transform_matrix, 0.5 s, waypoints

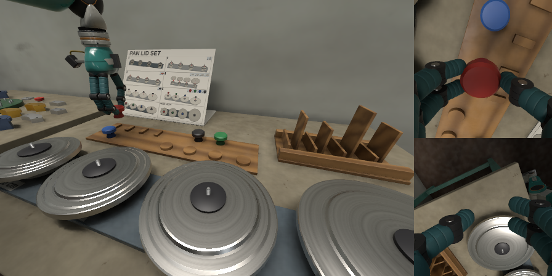R 304 -430 281, 0 0 -100, -94 35 0, 33, tips 0 -17 145, 12 33 146, -12 33 146. L 502 414 106, 1 1 -100, 95 30 1, 31, tips 0 24 145, 12 -24 146, -12 -24 147. Base. Head 19 29. Camera 193 30 235, 83 29 -48, 33 -94 0
right matrix: -0.349 -0.937 -0.004 0.304 -0.937 0.349 0.002 -0.430 0.000 0.004 -1.000 0.281; gripper: 0.033; thumb: 0.000 -0.017 0.145; index: 0.012 0.033 0.146; middle: -0.012 0.033 0.146
left matrix: -0.304 0.952 0.013 0.502 0.953 0.304 0.008 0.414 0.003 0.015 -1.000 0.106; gripper: 0.031; thumb: 0.000 0.024 0.145; index: 0.012 -0.024 0.146; middle: -0.012 -0.024 0.147
base: 0.000 0.000 0.000
head: 0.336 0.506

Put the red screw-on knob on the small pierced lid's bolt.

right matrix: -0.349 -0.937 -0.004 0.305 -0.937 0.349 0.002 -0.429 0.000 0.004 -1.000 0.281; index: 0.012 0.033 0.147
left matrix: -0.629 0.778 0.010 0.429 0.778 0.629 0.004 0.446 -0.003 0.011 -1.000 0.129; gripper: 0.016; thumb: 0.000 0.001 0.136; index: 0.012 -0.006 0.141; middle: -0.012 -0.005 0.141
head: 0.333 0.505
